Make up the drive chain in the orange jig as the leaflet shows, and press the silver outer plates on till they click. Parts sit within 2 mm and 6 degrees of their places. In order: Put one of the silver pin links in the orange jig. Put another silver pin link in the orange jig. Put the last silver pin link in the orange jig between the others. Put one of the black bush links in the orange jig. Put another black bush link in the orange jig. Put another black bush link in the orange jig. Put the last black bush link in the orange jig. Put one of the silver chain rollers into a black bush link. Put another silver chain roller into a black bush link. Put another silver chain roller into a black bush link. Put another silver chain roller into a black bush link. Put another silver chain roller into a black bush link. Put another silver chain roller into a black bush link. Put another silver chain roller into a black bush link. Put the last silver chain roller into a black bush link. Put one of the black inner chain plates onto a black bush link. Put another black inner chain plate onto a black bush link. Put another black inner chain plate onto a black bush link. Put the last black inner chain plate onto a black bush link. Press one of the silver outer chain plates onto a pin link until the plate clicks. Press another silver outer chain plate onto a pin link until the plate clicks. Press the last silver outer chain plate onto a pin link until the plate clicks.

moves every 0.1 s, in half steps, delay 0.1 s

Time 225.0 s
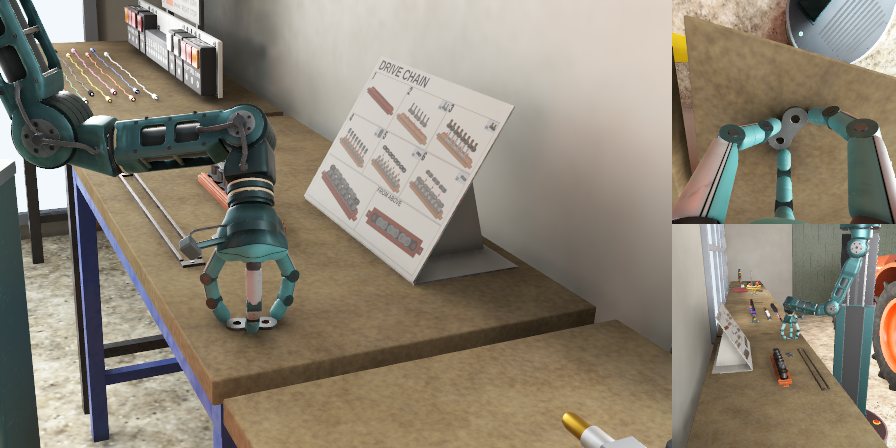C521 R476634514500600500485500599045t500487653i535520653m466520652e408579539

Rt500502499i499499500m501500500
Rt500506497i492496498m507496498
hold
Rt500506497m507496498
Ri493496498
Rt500505498
hold
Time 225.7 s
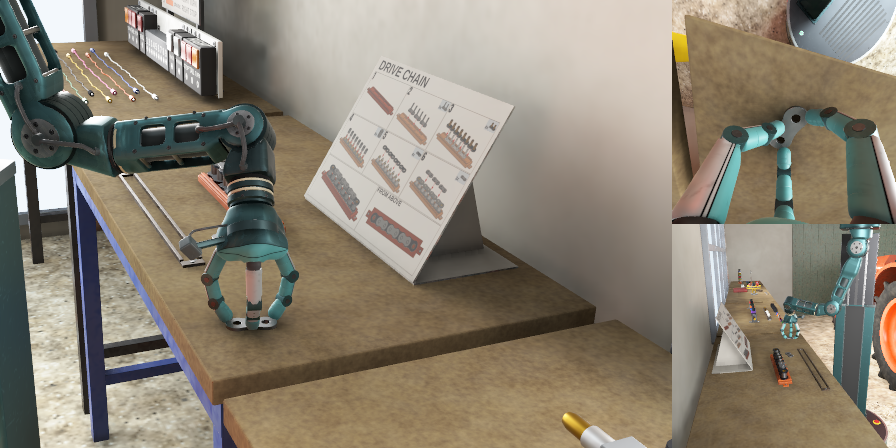C521 R477634514501600500485500599037t500493651i532519652m469518651e408579539

Rt500503499i493496498m506497499
Ri492495498m507496498
R500504500t500504498i491495498m508495498
Rt500505498i490494498m509495498
Rt500506497i489494497m511494497
R500502500t500507496i488493496m512493496
Ri487492496m513493496
Rt500508495i485492495m514492495
R500500500
hold
R500498500
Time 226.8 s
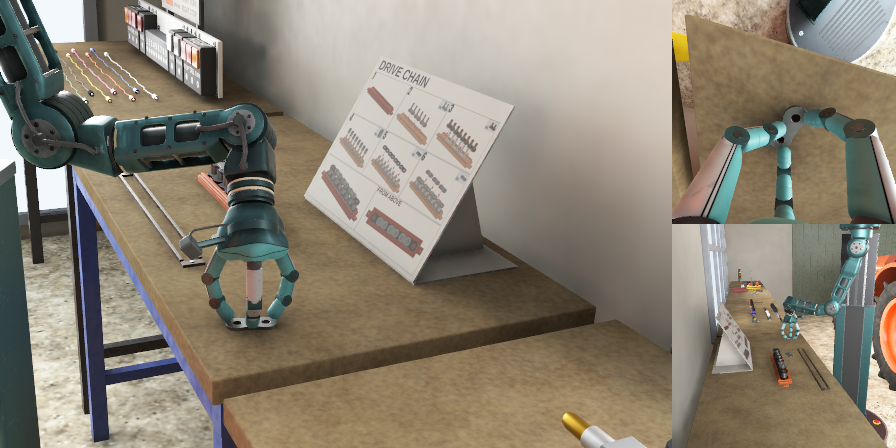C521 R477634514501600500485500599035t500493650i531518651m469518652e408579539

hold
R500498500
R500492500
R498486500
R500480500
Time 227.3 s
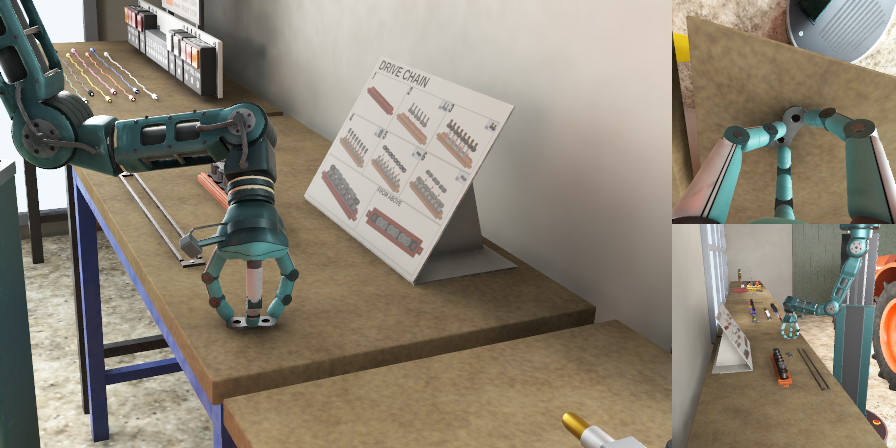C521 R477633514500600500485500599035t500493650i531518652m470518652e408579539

R500476500
R500470500
R500470500
R500482500
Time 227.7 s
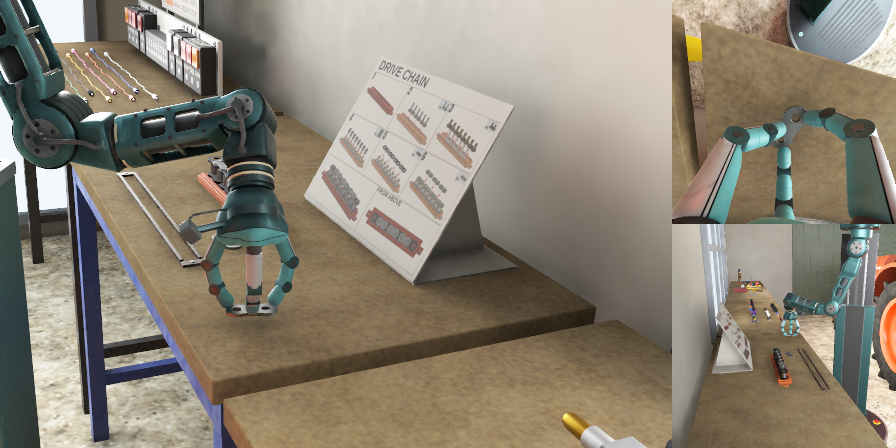C521 R477628514501600500485500599035t500493650i531518652m470518652e408579539

hold
hold
R498492518500492500500
R497486538500482500500
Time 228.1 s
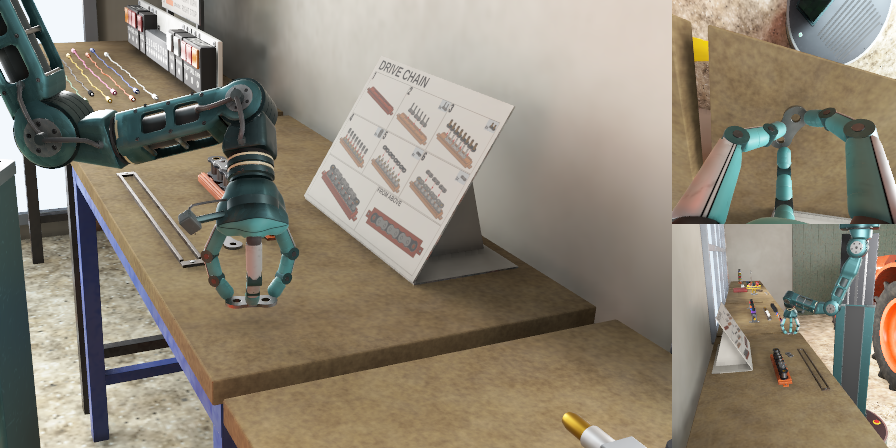C521 R477626514501600500485500599035t500493650i531518652m470518652e409579539

R497486558500470500500
R494486576500462500500
R494486592500454500500
R494486602500448502500
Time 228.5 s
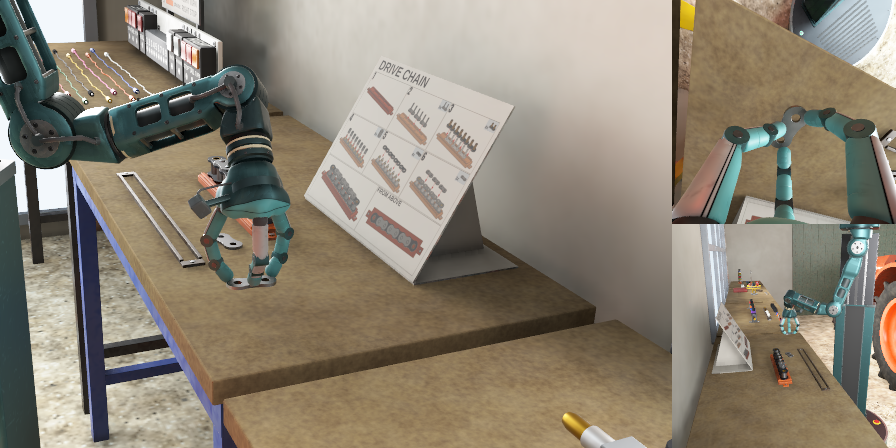C521 R476623526501600499465501594035t500493650i531518652m470518652e405581543

R492486606500446502500
R492486606502444500500
R494488606502444500500
R492490608502446500500
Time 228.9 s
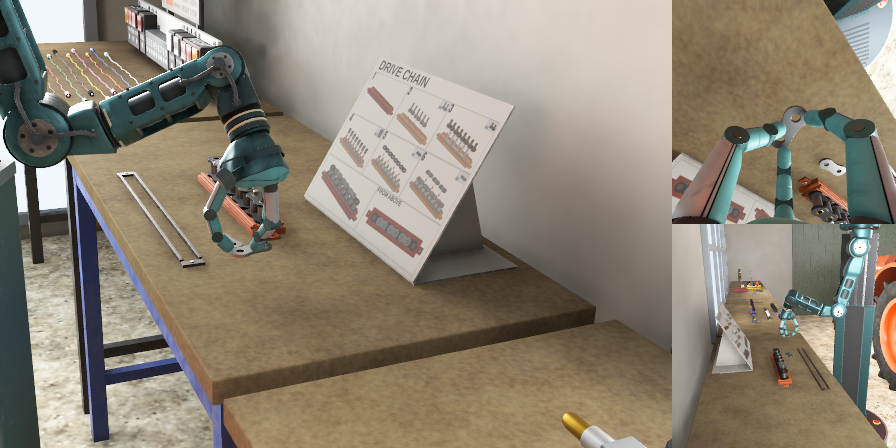C521 R474620549500600499430501572035t500493650i531518652m470518652e400582548

R494488608502446500500
R494490606502446500500
R494490606502446500500
R492490606502446500500
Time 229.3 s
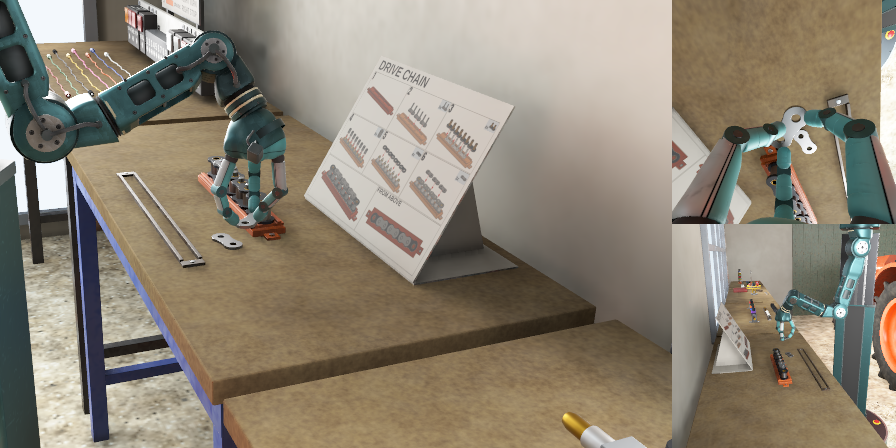C521 R473617573501600499407501537035t500493650i531518652m470518652e400581553

R494492606502446500500
R494494606500446500500
R494494604500446500500
R494494600502448500500
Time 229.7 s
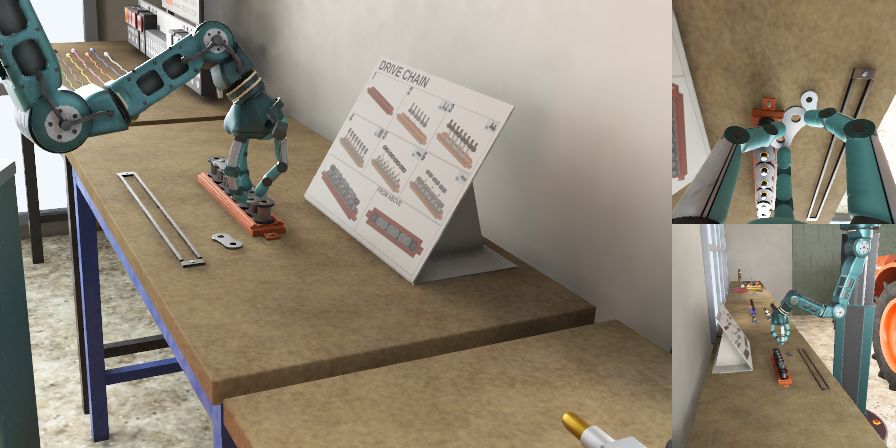C521 R471616596501600499400501497035t500493650i531518652m470518652e402579559

R494498588502456500500
R495502570502464500500
R497510544502478500500
R498514522502490500500
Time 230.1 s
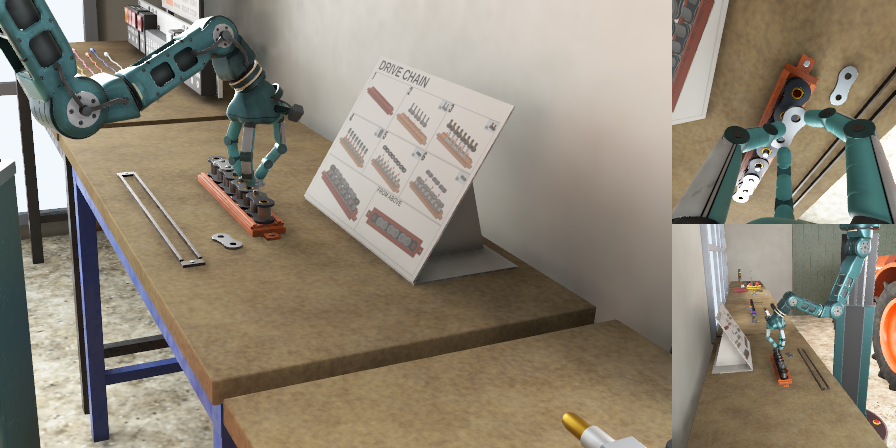C521 R470616615501600499407500463035t500493650i531518652m470518652e406576567

R498512506502496500500
hold
R500500498
hold
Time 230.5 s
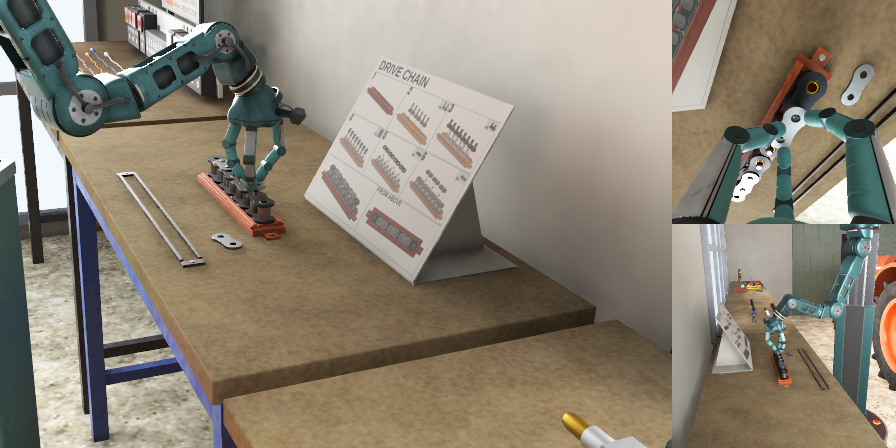C521 R469618618501600500409501458035t500494650i531518652m470518652e406576567

hold
R500502500498498504500
R500504498498498506500
R502506498498498504500
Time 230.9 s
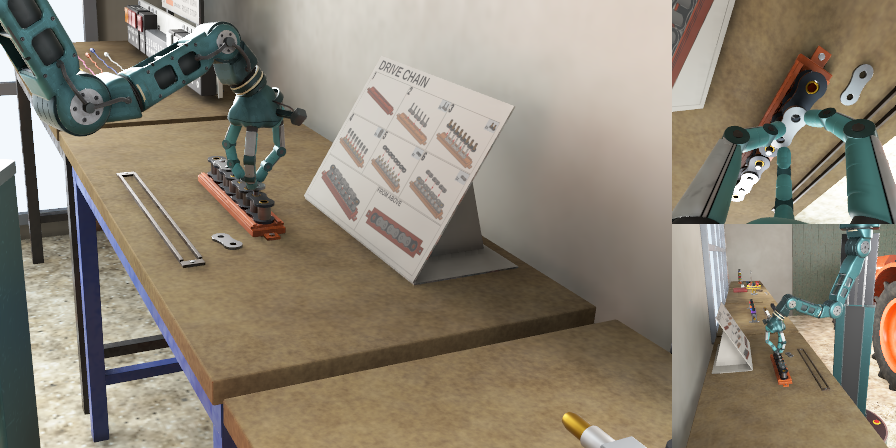C521 R469618618499600499409499458035t500494650i531518652m470518652e406576568

R500506500
R500506500
R500508500
R500508500
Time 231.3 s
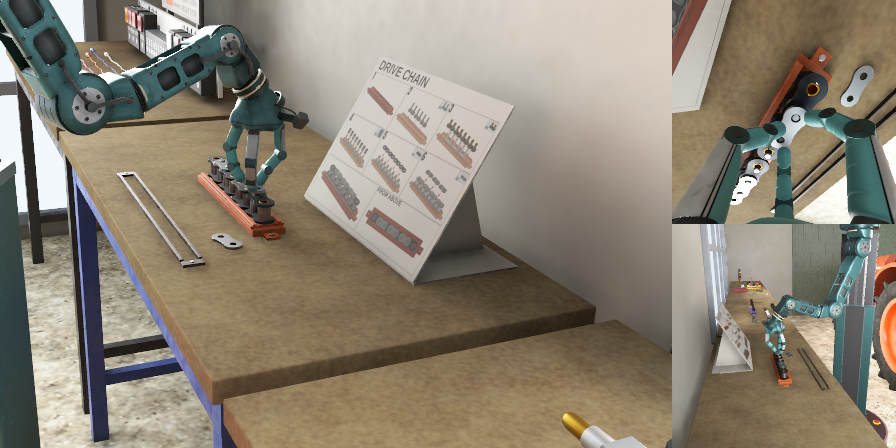C521 R469620618498600499410498457035t500494650i531518651m469518652e407576568

R500510500
hold
hold
hold
R500508500
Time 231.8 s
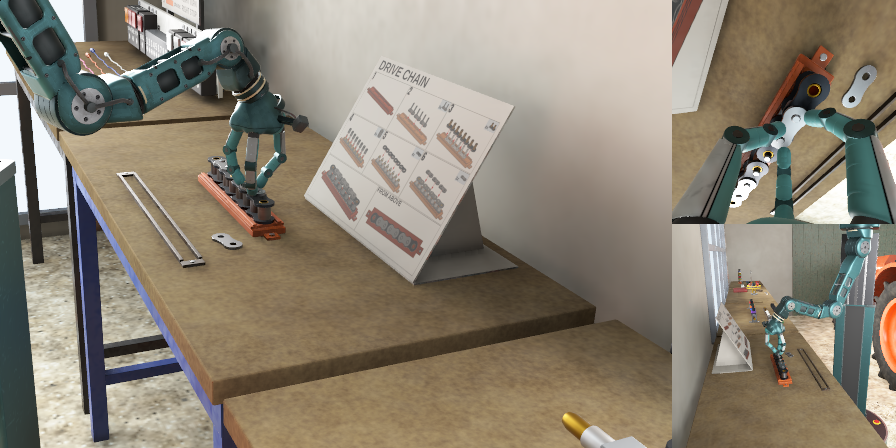C521 R469621618498600499410497457035t500494650i531518652m469518652e407576568

R500516500
R500524500
R500532500
R500532500
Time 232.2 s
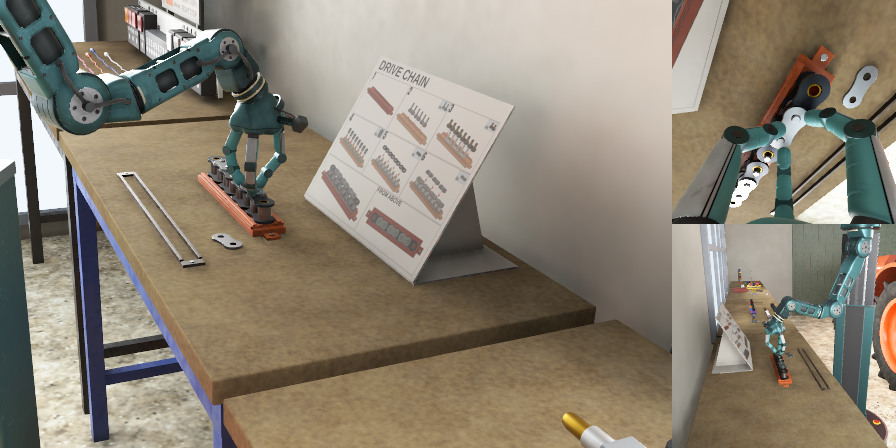C521 R469621618498600500410498457035t500494650i531518651m469518651e407576568

R500528500
R500514500
R500500500
R500498500
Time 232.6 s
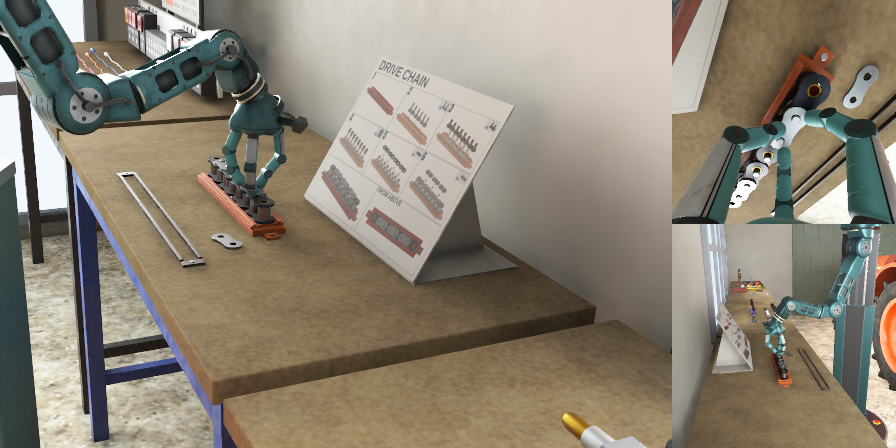C521 R469621618498600499410498457035t500493650i531518651m469518651e407576568

hold
hold
Rt500505497i487492496m513493496
R500496500t500487502i496498499m504498499
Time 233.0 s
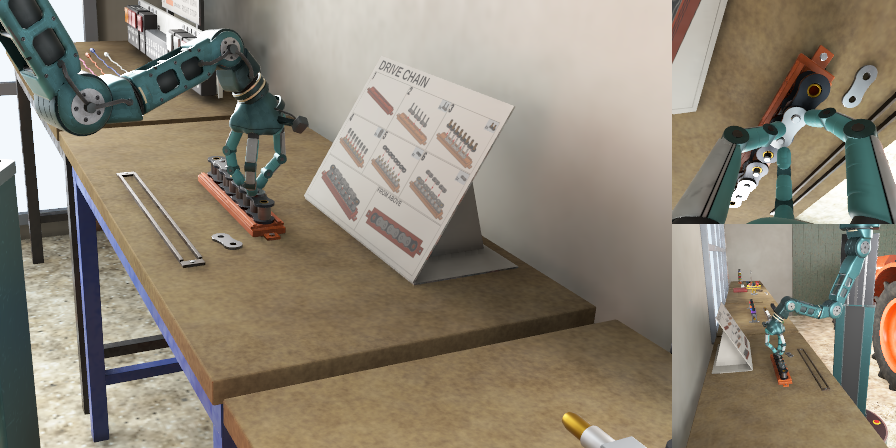C521 R469621618498600499410497457035t500493650i531518652m469518651e407576568

Rt500472503i506503501m494504501
R500492500t500467503i510506501m490506501
R500480498500502500500t500472501i511506501m489506501
R498472492500506500500i506503500m494504500
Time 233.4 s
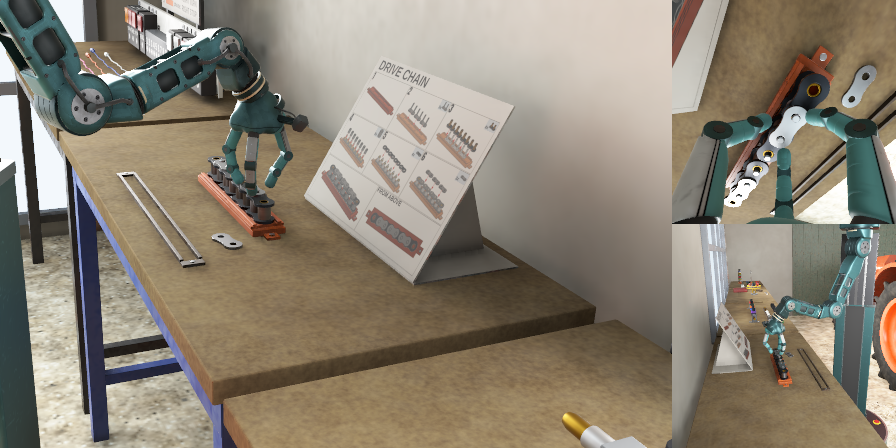C521 R469620618498600499410498457058t500469653i535520652m465520652e407576568

R493476476500518500500
R485486458500532500500
R479494446500544498500
R477500438498550498500
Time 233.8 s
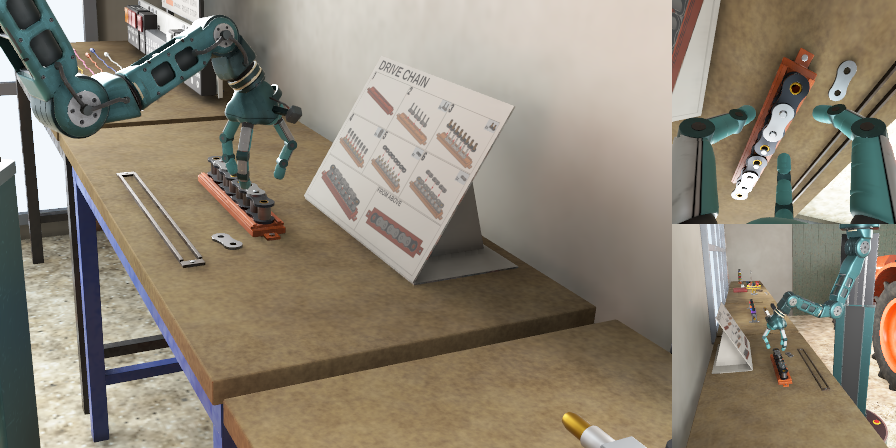C521 R468615613498600499405498470077t500454653i541523652m459524652e405577566

R475508433498552500500
R477516436500552500500
R479526436500550498500
R479536440498548498500
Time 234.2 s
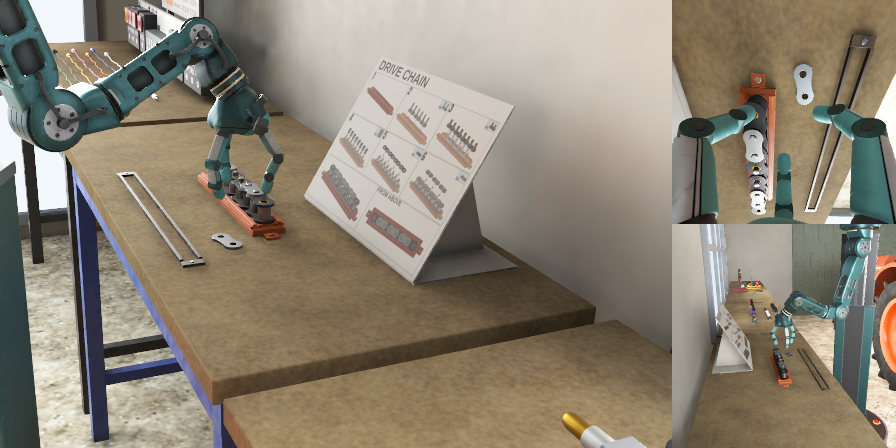C521 R463617599499600500400499508077t500453653i541523652m459524652e399580560

R483548454498538500500
R489554470500524500500
R494546484500512500500
R498534494
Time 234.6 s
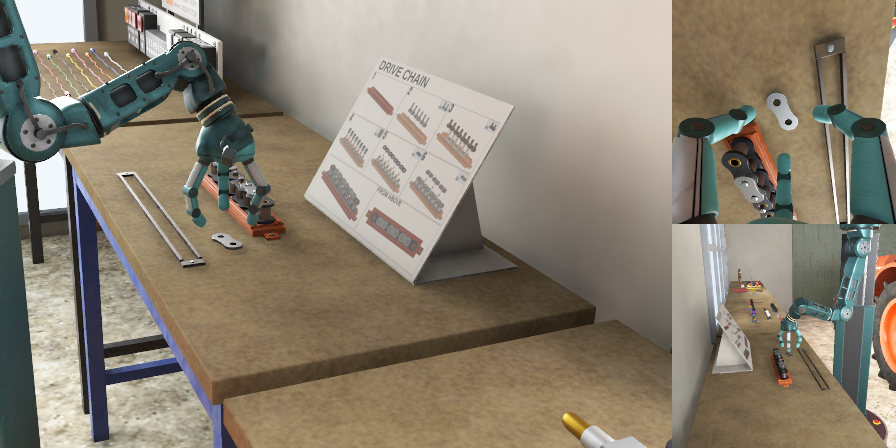C521 R459626589500600501407500536077t500453653i541523652m459524652e393583554

R500518500
hold
hold
Ri494496500
Ri497498502
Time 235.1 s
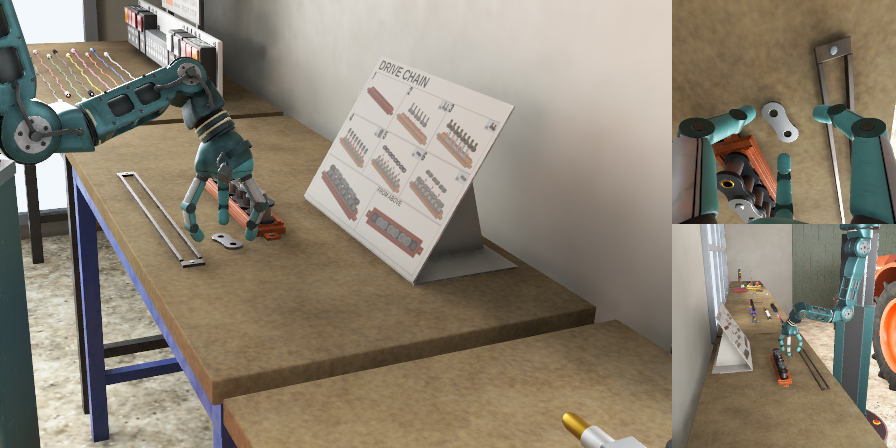C521 R459631588500600500407500538077t500453653i541523652m459524652e392583553

Ri497498501
Ri496498501
Ri495497500
Ri495497500
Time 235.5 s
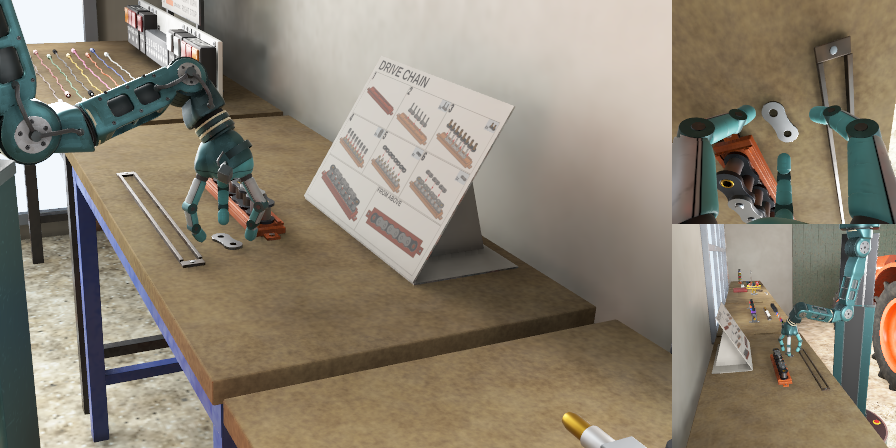C521 R459631588500600500407500538074t500453653i536521654m459524652e392583553

Ri495497500
Ri495497500
Ri495497500
Ri495497500
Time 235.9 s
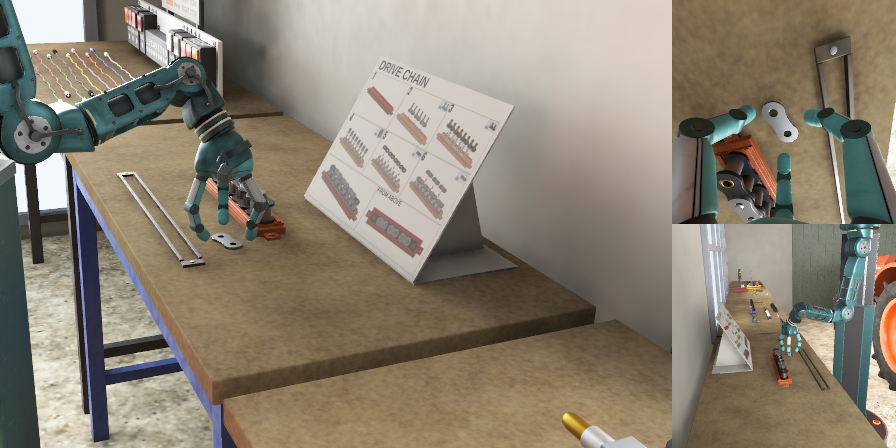C521 R459631588500600500407500537069t500453653i530517654m459524652e392583553

Ri494497499
Ri494497499
R500502500t500503500m502499500
R498510500t500506499i494497499m504498500
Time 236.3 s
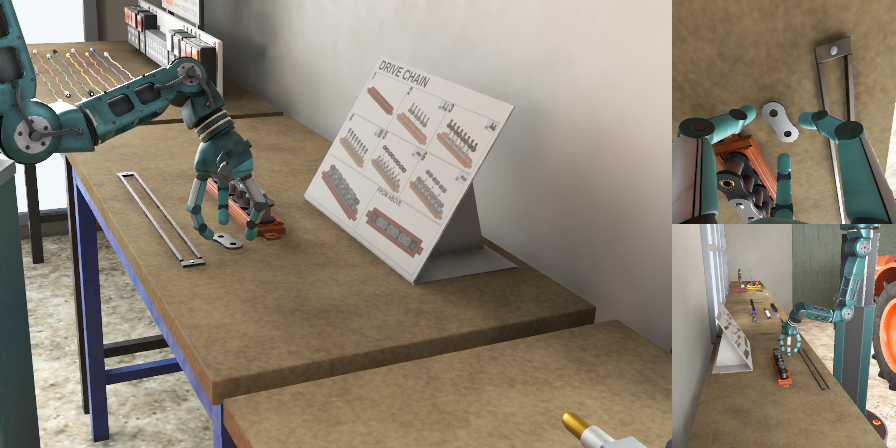C521 R459631588500600500407500537065t500453653i524514653m459524652e392583553

R498516498i495497499
R498516498t500505500i495497500m504498500
R500512500t500504500i496498500m504498500
R500508500t500504500i496498500m504498500
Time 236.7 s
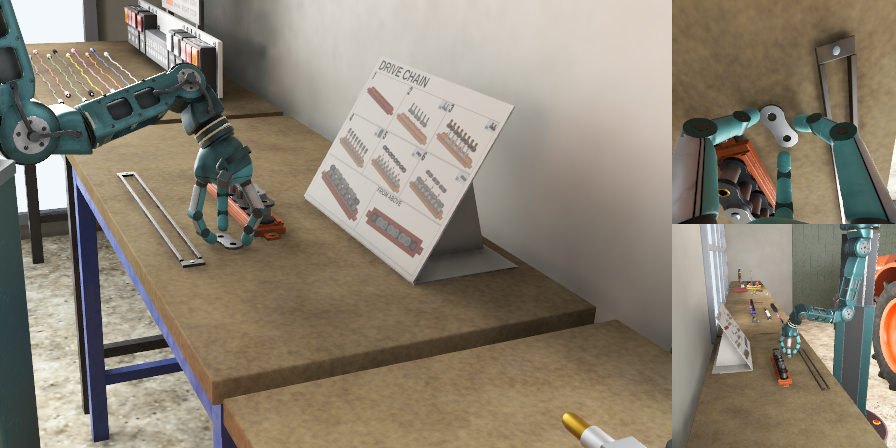C521 R459634588500600500407500537053t500459652i518510652m463522652e392583553

Rt500499500i496497500m504498500
Rt500499500i496498500m504498500
Ri496498500m501500500
Ri496498500m499500500
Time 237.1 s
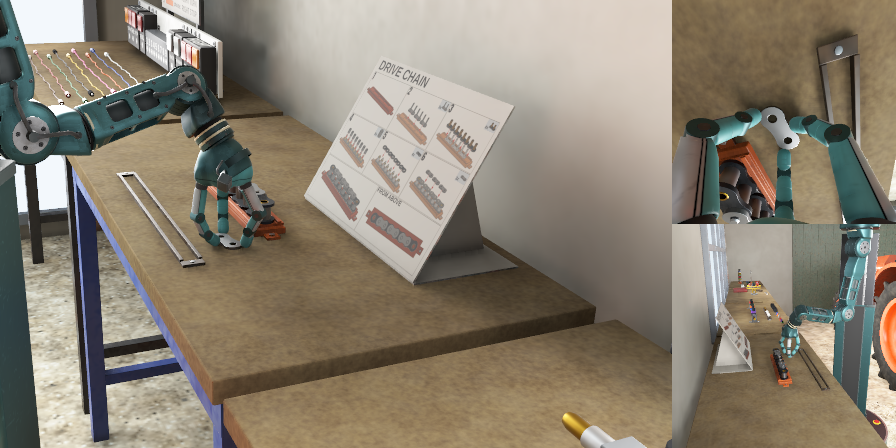C521 R459634588500600500407500537047t500460652i514508652m466519652e391583553

Ri496498500
Ri496498500
Rt500505499i495497497m506496499
Rt500506499i494497496m508495498
Rt500506499
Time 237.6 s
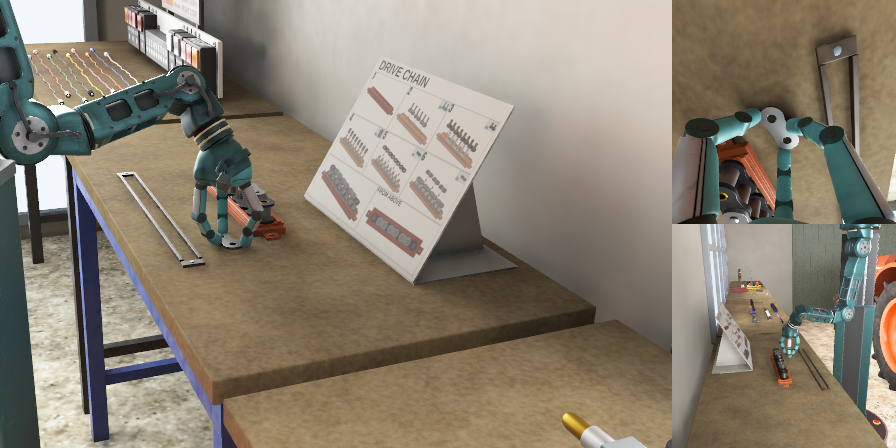C521 R459634588500600500407500537043t500461652i510506652m467519652e391583553

hold
Rt500505499
Ri495497498m506496499
R500502500t500505499i494496497m507496499
Rt500506499i493496497m508496499
R500502500i492495496m509495498
Rt500505499i490494495m510494497
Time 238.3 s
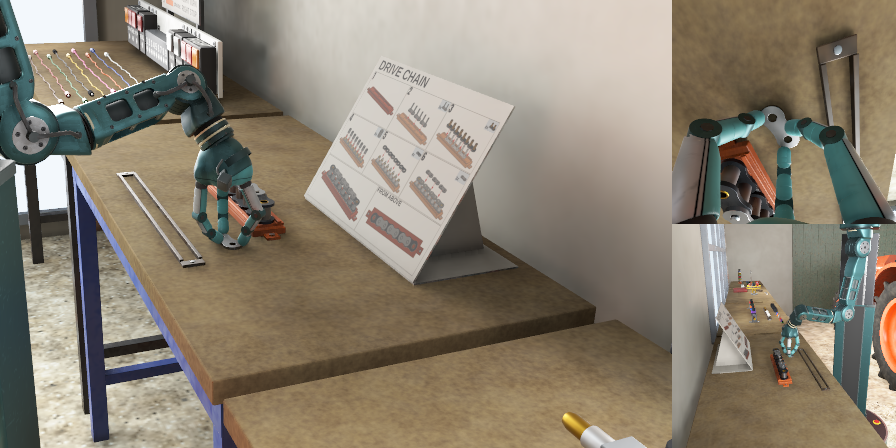C521 R459634588500600500407500537035t500467651i509505651m470517652e391583553

R500502500t500505499i489494494
R500500500t500506498i488493493m512493496
Rt500507498i487493492m513492495
Rt500508498i486492491m514492495
R500498500t500508497i486492490m515491494
hold
R500496500
R500492500
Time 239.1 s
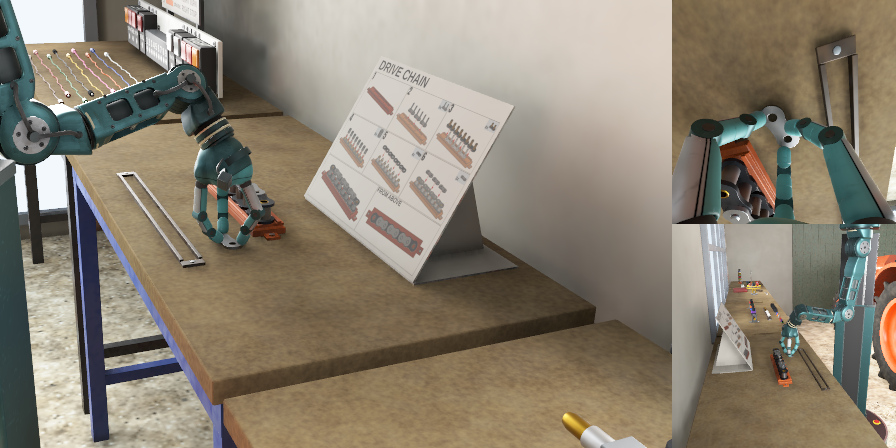C521 R459634588500600500407500537035t500467651i508505652m470517652e392583553

R500488500
R500482500
R500474500
R500470500
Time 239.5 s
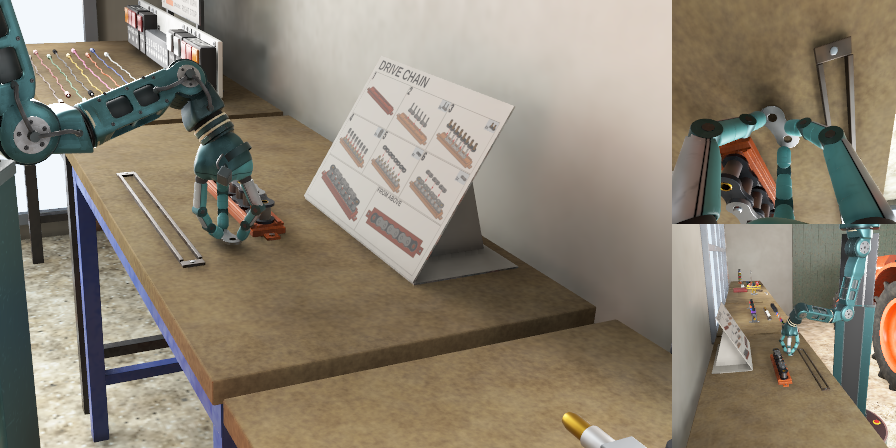C521 R459631588500600500407500538035t500467651i508505651m470517652e392583553

R500470500
R500482500
hold
hold
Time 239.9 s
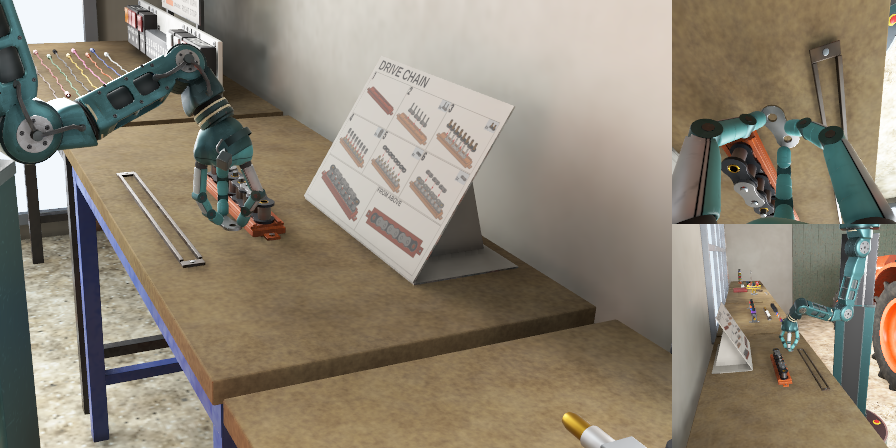C521 R459626588500600500407500537035t500467651i508505651m470517652e393583554

R500486512498502500500
R499474524498504500500
R501472542500506500500
R501474558500508500500
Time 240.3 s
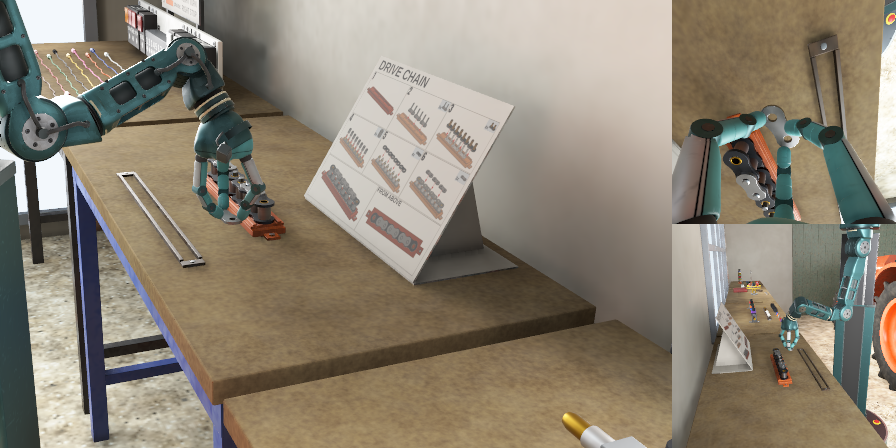C521 R459623590500600500408500539035t500467651i508505651m470517652e394582556

R500474576500512500500
R500478586500514502500
R500482590500514502500
R500484592500512500500
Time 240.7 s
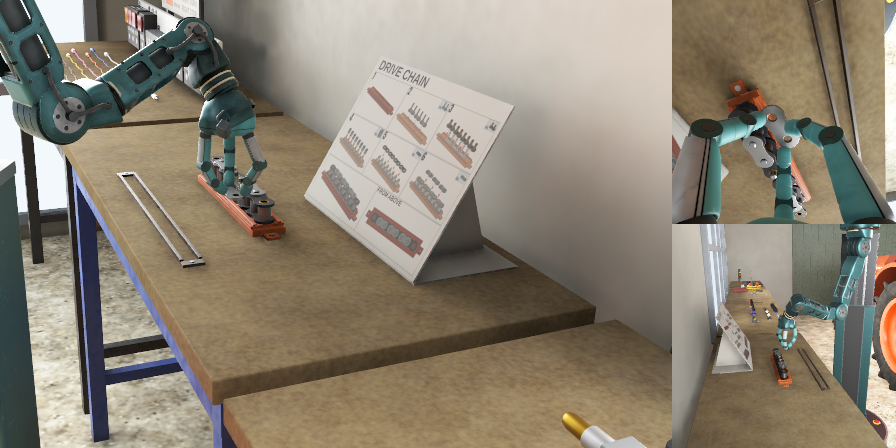C521 R459618606500600499411500546035t500467651i508505651m470517652e401578567

R500486592500512500500
R500490586500512500500
R500496576500512500500
R499502560502510500500
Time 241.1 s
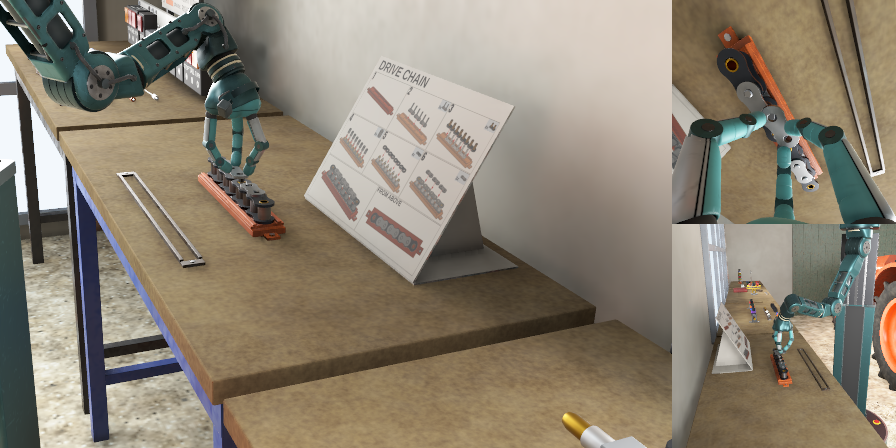C521 R459615625500600499416500555035t500467651i508505651m470517652e407569583

R499510536
R500518516
hold
R500502500500500500500
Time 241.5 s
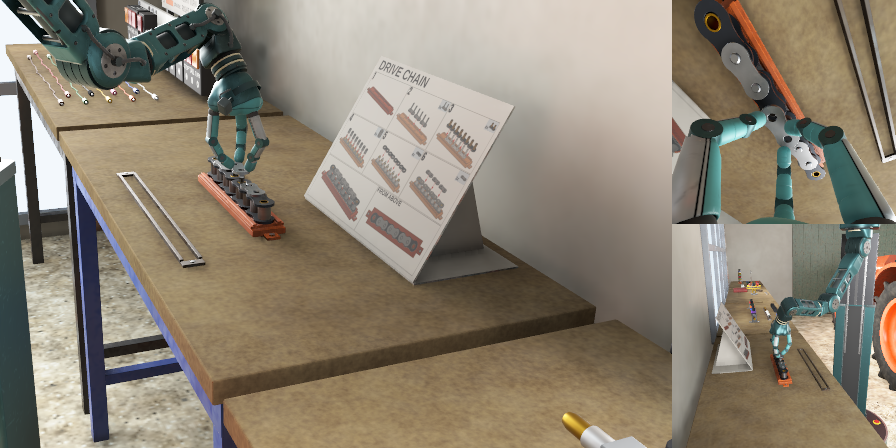C521 R459617635499600499419500558035t500467651i508505651m470517652e409564590

hold
hold
R500502500500502500500
R500504498500504500500
R502506498
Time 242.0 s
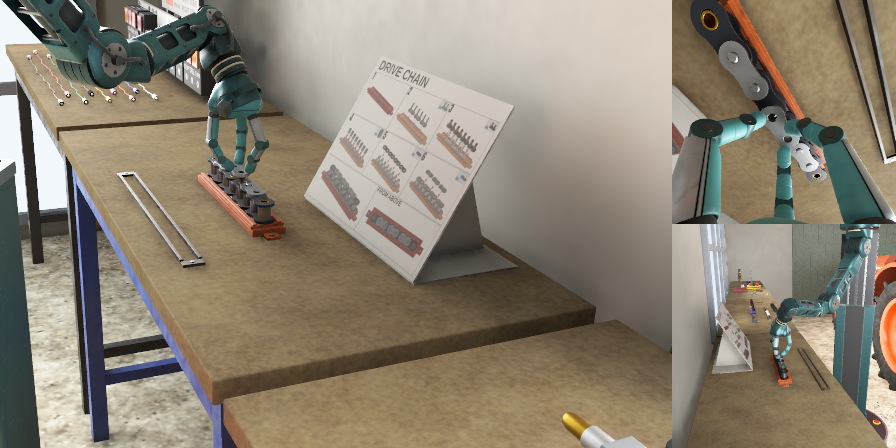C521 R459618635499600499419500559035t500467651i508505651m470517652e409563590

R502506500
R500506500
R498506500
R498508500
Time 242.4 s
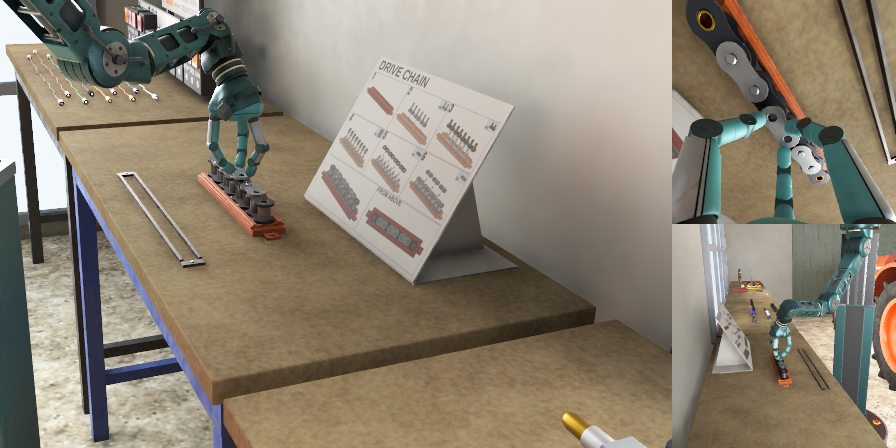C521 R459619634499600499420500560035t500467651i508505651m470517652e410563590

R500508500
hold
R500502500
hold
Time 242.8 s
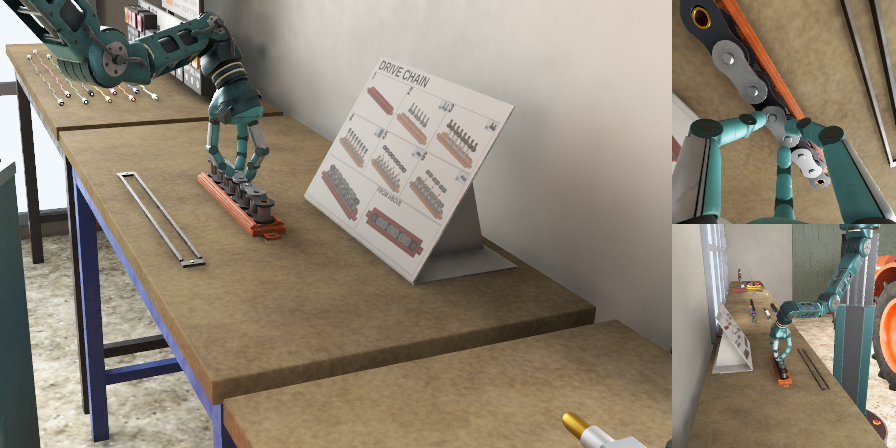C521 R459621635499600499420500560035t500467651i508505651m470517652e409563590

hold
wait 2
R500508500
R500516500
R500524498
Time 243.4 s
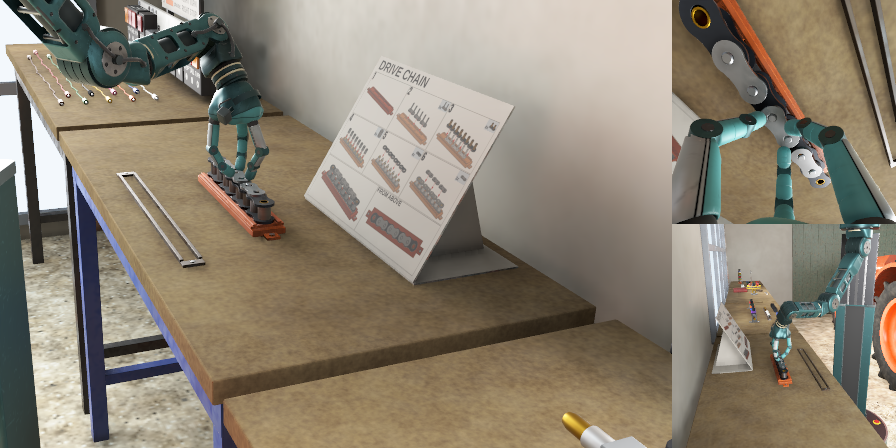C521 R459621635499600499420500560035t500467651i508505651m470517652e409563590

R500530498498500500500
hold
R500526500
R500512500
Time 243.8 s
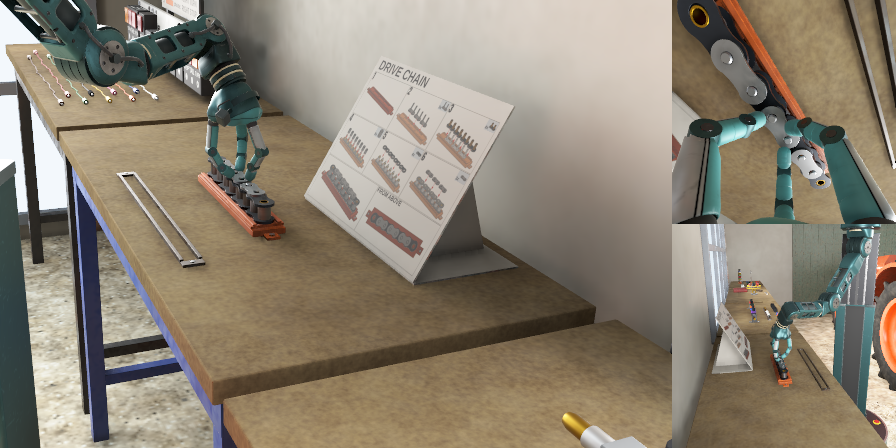C521 R459621635501600500420501560035t500467651i509505651m470517651e409563590

R500500498
R500496498
hold
hold
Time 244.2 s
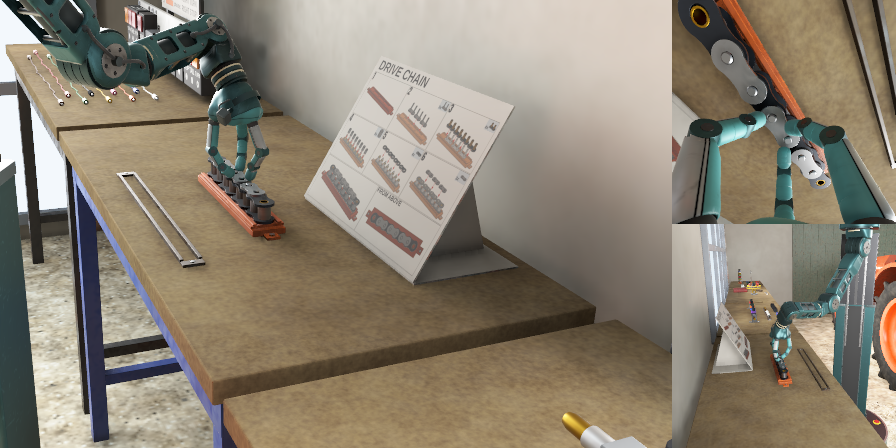C521 R459621635500600499420500560035t500467651i509505651m470517651e409564590

hold
hold
R500496500t500506498i490494493m513493496
Rt500499500i506504499m504498499
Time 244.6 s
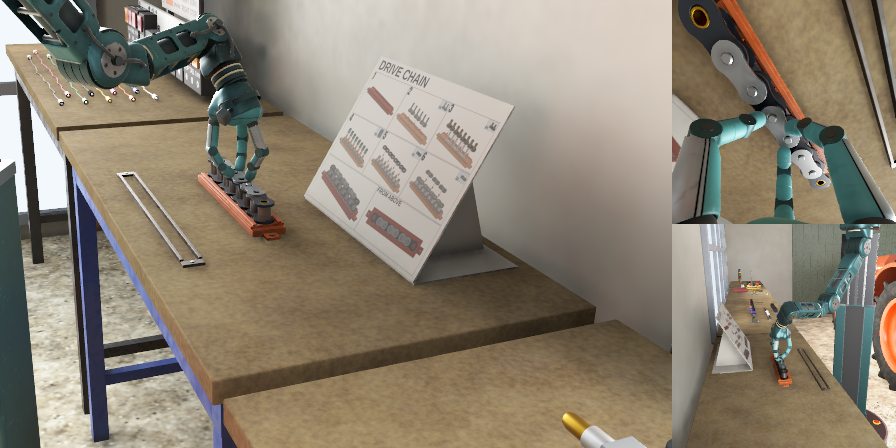C521 R459621635500600499420500560035t500467651i509505651m470517651e409564590

R500494500t500490502i525515502m493504501
R500492498t500486502i532518502m489506501
R500488498m488507501
R500480500m494504501
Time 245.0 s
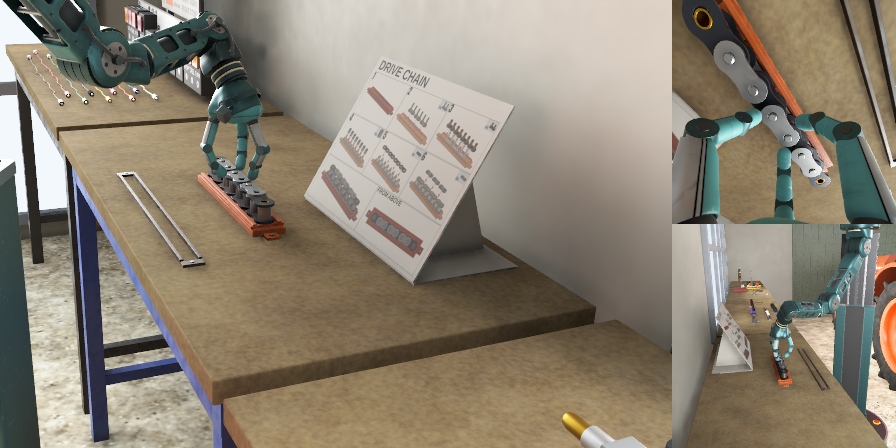C521 R459620634500600499420501560059t500458652i527516653m466520652e409563590

R500458502m498501500
R500438502
R498428500
R498432498
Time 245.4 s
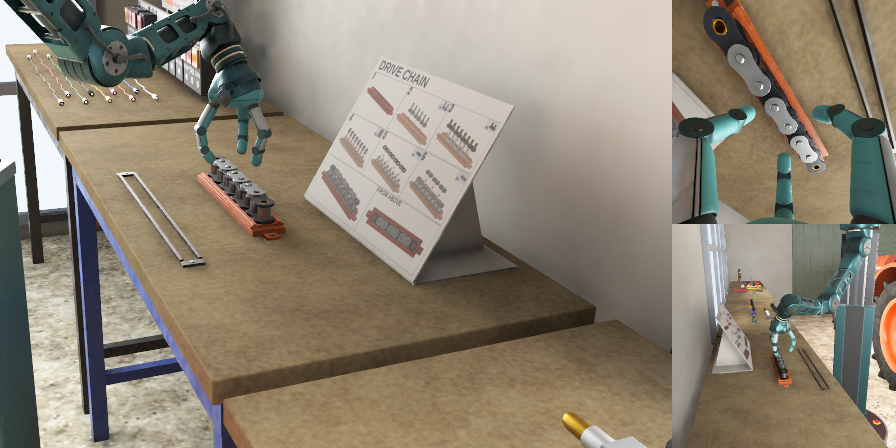C521 R459611635500600499420501560077t500453653i540523652m460523652e410563591

R500460498
R500488500
hold
hold
